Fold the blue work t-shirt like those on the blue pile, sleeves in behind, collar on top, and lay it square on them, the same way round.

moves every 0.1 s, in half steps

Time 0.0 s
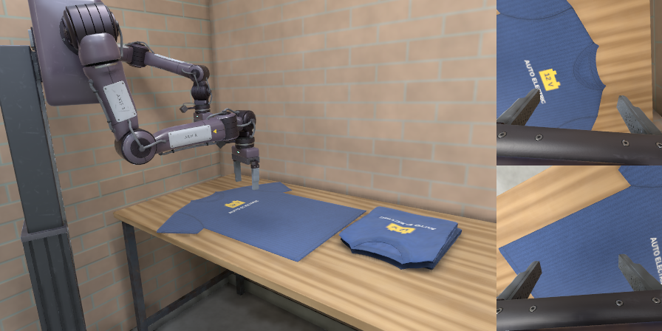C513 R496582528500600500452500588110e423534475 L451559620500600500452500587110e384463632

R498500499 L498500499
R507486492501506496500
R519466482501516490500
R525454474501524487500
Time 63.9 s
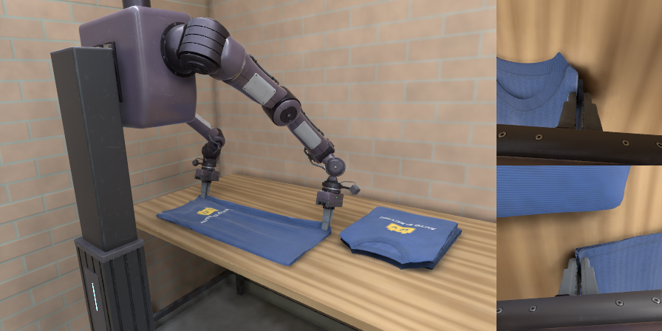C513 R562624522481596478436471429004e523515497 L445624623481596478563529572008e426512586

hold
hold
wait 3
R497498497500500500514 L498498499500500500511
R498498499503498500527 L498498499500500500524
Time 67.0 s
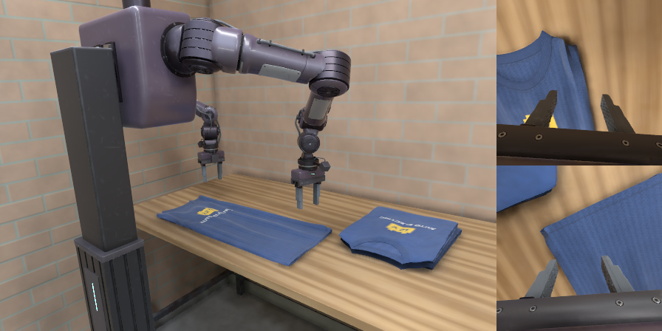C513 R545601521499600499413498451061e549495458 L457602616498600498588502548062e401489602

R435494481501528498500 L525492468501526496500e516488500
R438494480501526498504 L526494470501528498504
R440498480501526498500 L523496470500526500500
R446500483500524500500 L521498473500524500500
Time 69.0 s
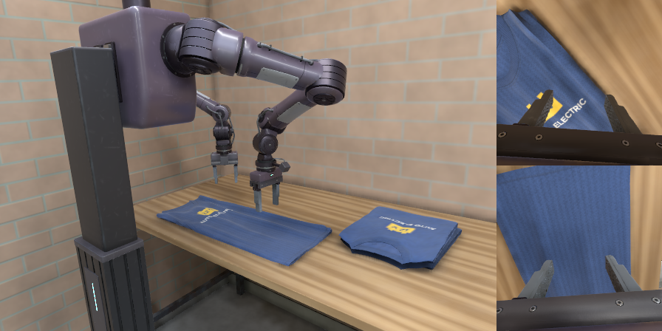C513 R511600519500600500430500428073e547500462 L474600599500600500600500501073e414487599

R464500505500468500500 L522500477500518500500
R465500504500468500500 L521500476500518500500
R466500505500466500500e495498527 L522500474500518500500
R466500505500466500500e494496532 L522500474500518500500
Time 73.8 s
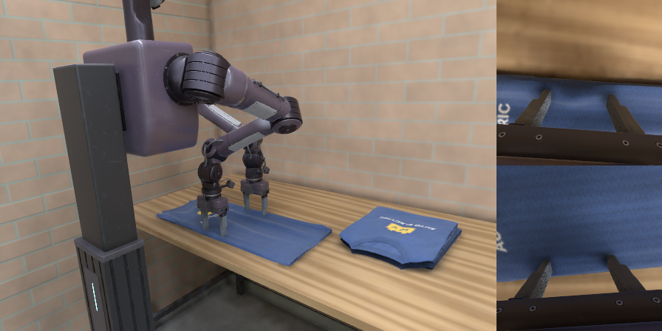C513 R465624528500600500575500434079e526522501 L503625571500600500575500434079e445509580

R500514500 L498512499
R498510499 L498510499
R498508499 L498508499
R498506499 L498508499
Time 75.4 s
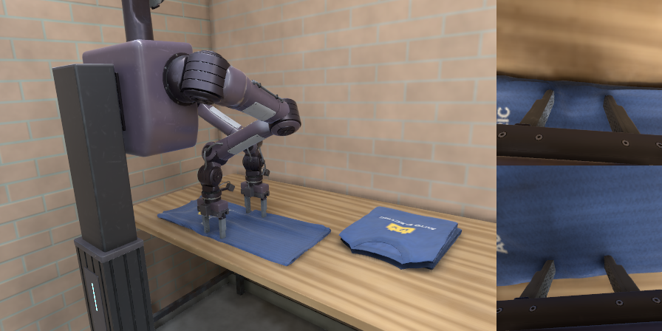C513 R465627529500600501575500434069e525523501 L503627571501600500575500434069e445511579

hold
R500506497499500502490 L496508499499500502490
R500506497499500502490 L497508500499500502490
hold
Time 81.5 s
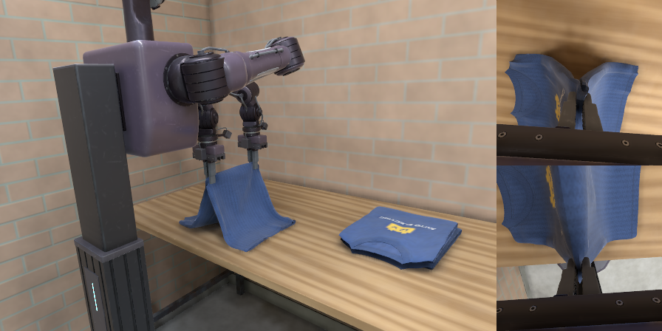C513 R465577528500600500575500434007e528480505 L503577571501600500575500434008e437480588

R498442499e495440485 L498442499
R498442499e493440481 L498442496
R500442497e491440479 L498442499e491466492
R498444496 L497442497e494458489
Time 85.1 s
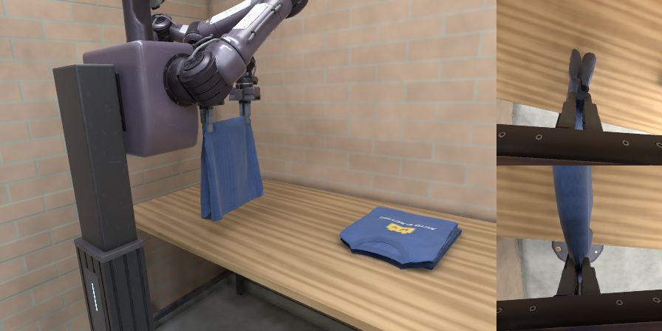C513 R467534523498600501585502448007e526445480 L496534572498600500585502448008e425447578

R511498478502476501500 L472498502503478503500
R511498481503476503500 L470496501503476503500e483490504
R511498478502476504500 L466496500502476504500e481484497
R512498476502474504500 L464498498502474504500e482488500
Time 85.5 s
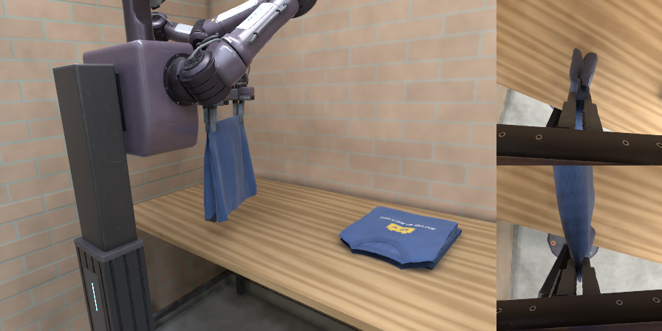C513 R470534518496600502593505465007e531446473 L490534572495600501593505464008e421446578

R514500478502474504500 L464500495502472504500
R514500481500472503500 L463498494502472504500
R514498481500472503500 L458498493500472506500e477492502
R514498481500472506500 L458498490500472506500e476484495
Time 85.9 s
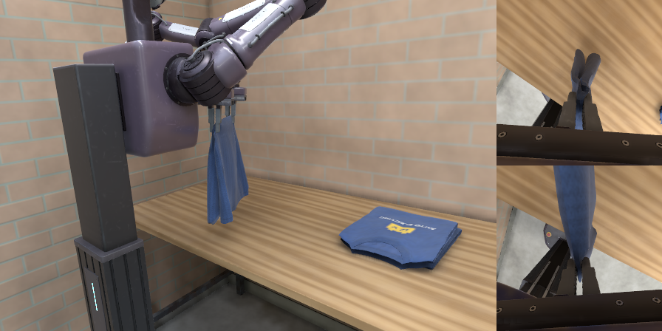C513 R474534514492600501599508485007e534448466 L482533571492600501599508486008e416444580

R513498479500472506500 L456498486500472506500e476490500
R514498481500470506500 L458498485500472506500e478498507
R514500483499470504500 L456498483500470506500e476494503
R513500485499470504500 L456498483499470507500e474488496
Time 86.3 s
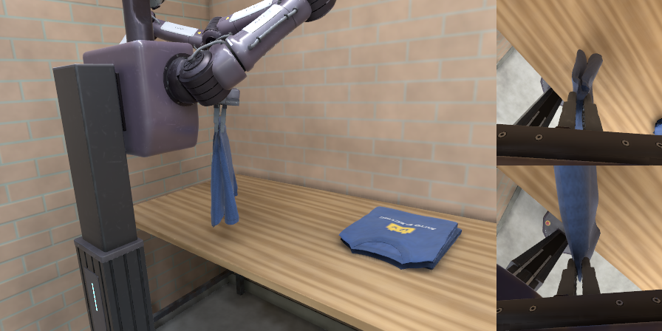C513 R477533511488599499599512508007e538451458 L473533568488599499599512508008e410443580

R512498486500470506500 L455498479499472507500e473492501
R513498485500472506500 L456498475499472507500e474502509
R512498486499472504500 L457500473498470506500e474504512
R510498488498472506500 L457500473498470506500e472498505
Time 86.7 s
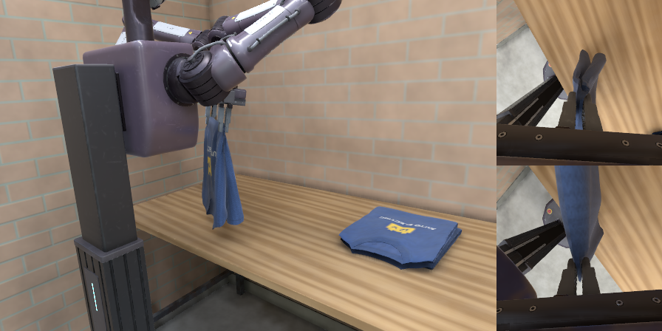C513 R480533508484599495594517529006e539453453 L463533562484599494594517529008e404442581

R508500491498472506500 L457498473498472506500e473492498
R508500491498472506500 L457498470499474507500e473498501
R508498491498474506500 L459498467498474506500e474506509
R508498491498474506500 L462500467496474507500e477512514
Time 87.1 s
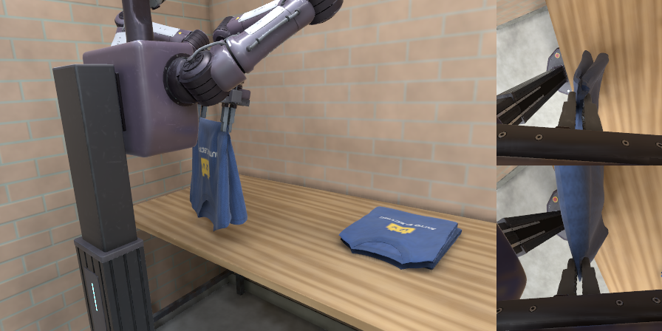C513 R482532506481598490585522547006e540454452 L454532556481598489585522547008e397442582

R505500491496474505500 L464500469495476506500e475512513
R504500493496476505500 L465500467496476505500
R502500494496478505500 L468498467496478505500
R502500494496480505500 L469498468496478505500
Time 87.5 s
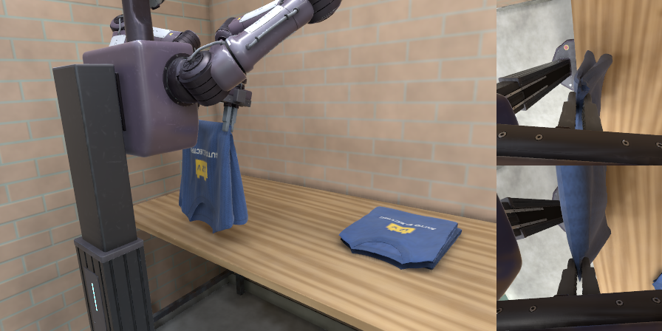C513 R484532505480596483575526561006e539453453 L447532549480596483575526561008e392445585

R502500494497480503500 L471500469496480505500
R501500496497480503500 L474500472496482505500
R498500496497484503500 L477500472496484505500
R498500496497486503500 L480500475497486503500
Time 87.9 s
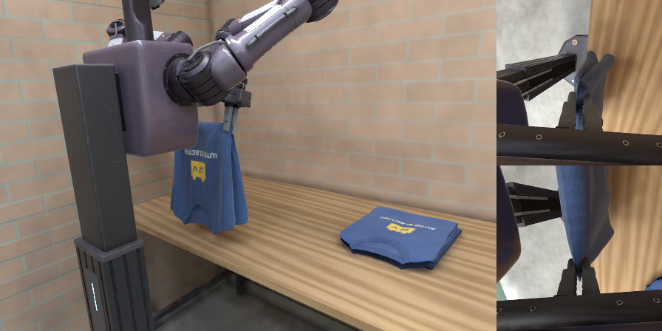C513 R484532504480596478565530570006e538452455 L442532543480595478565530570008e387448588

L489500485499492502500
R500500497
Re496494499 L500500497
hold
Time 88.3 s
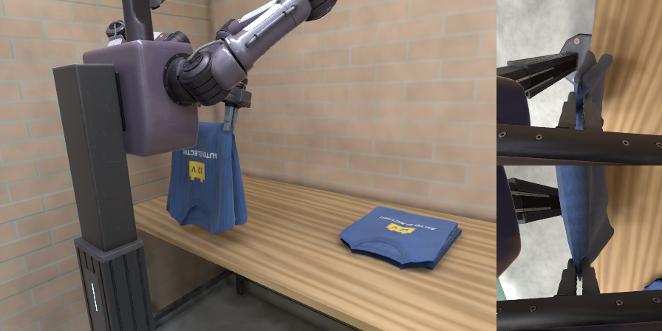C513 R484532504480595478564530571006e538451456 L441532542480595477563531571008e386449588

hold
hold
hold
hold
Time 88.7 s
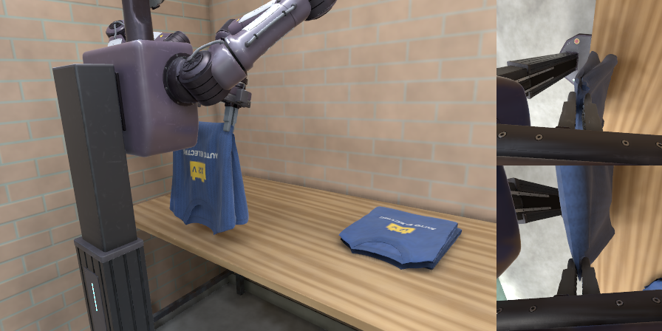C513 R484532504480595477564530571006e538451456 L441532542480595477564531571008e386449588

R500500500500498500500 L500500500500498500500
hold
R498500499
hold
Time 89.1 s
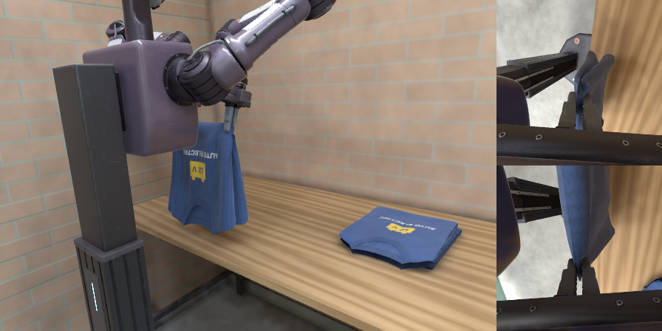C513 R484532504480595477563530571006e538451456 L441532542480595477563531571008e386449588

hold
hold
hold
hold
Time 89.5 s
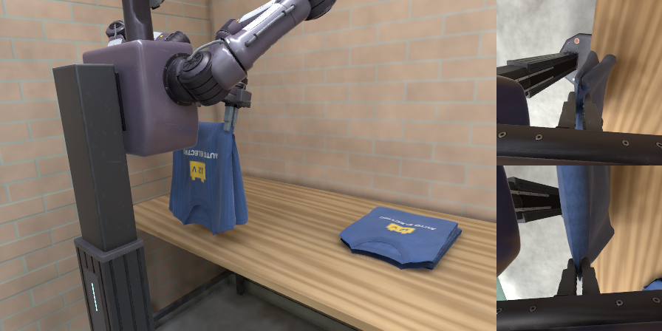C513 R484532504480595477563530571006e538451456 L441532542480595477563531571008e386449588

hold
hold
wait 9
B501496500
B503489500
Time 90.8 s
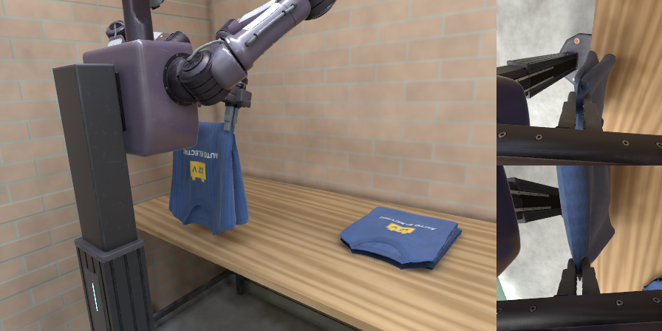C513 R485532504480595477563530571006e538451456 L442532542480595477563531571008e387449588

B505481500
B507474500
B509467499
B510461499
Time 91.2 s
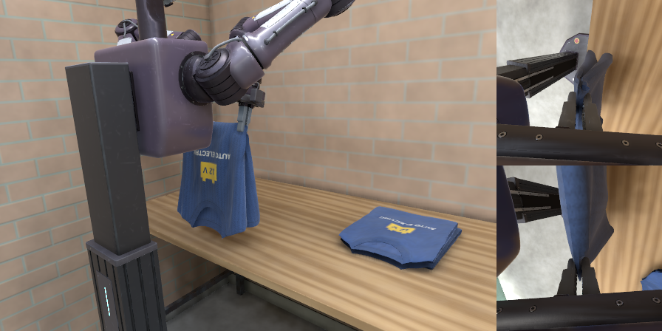C513 R497532498480595477563530571006e548451451 L454532536480595477563531571008e397449583

B512456500
B513452500
L500500497 B514447499
B515444499
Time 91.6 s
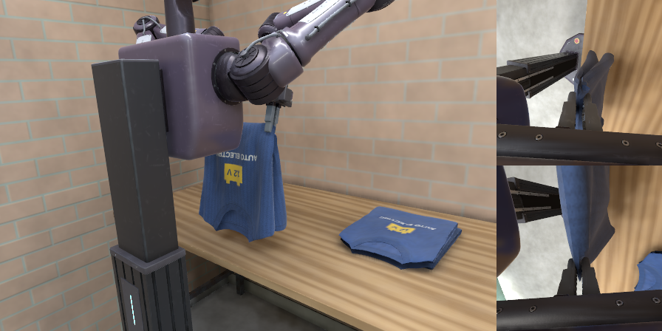C513 R517532487480595477563530571006e568451440 L474532525480595477563531571008e416449573

B516441500
B517438500
B517436499
B517436499
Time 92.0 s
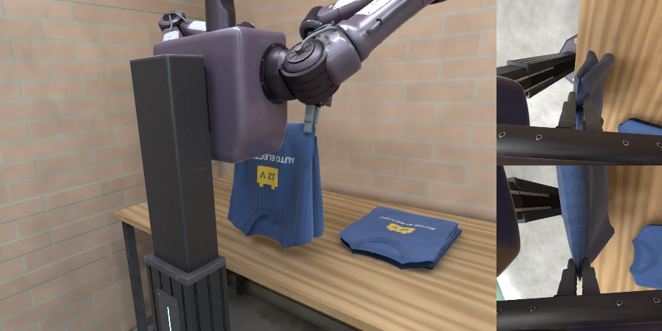C513 R543532474480595477563530571006e593451427 L500532512480595477563531571008e442449560

B517436499
B517437500
B516439500
B515441499
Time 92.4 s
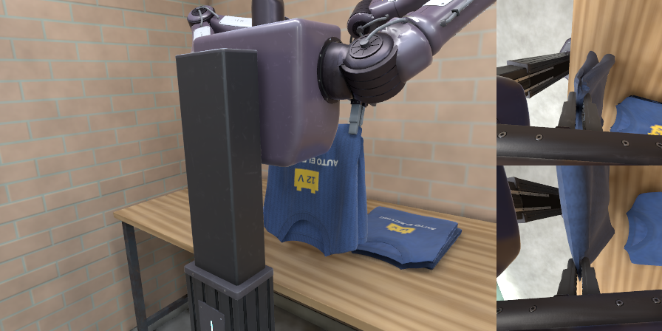C513 R568532461480595477564530571006e618451413 L526532499480595477563531571008e467449547

B515444499
B514449500
B513453500
B511458499
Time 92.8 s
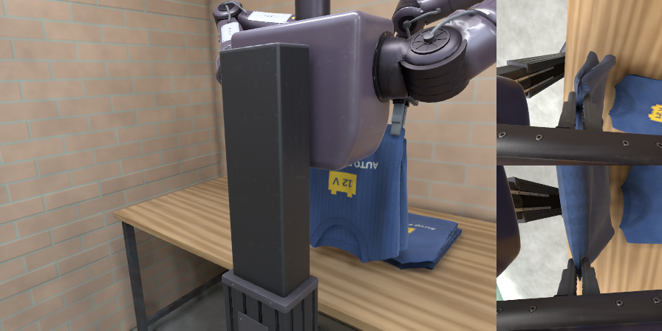C513 R589532450480595477564530571006e640451402 L546532488480595477563531571008e489449536

B510464499
B508470500
B506476500
B504483500
